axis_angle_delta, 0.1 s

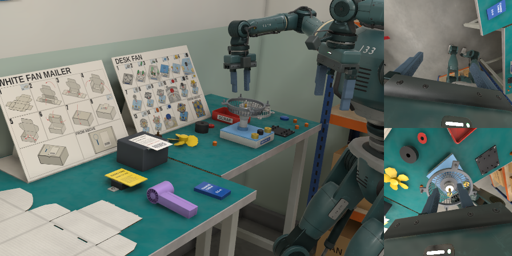R 280 -423 177, -8 15 -99, -97 -24 5, 42. L 328 256 345, 0 0 -100, 0 -100 0, 110. Base. Camera 1019 1368 679, -29 -90 -33, -96 28 8

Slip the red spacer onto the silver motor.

right position: 1.7 -4.1 -0.2; rotation: -0.28 0.07 -0.96 5.9
left position: 0.0 0.0 0.0
base: 0.0 0.0 0.0
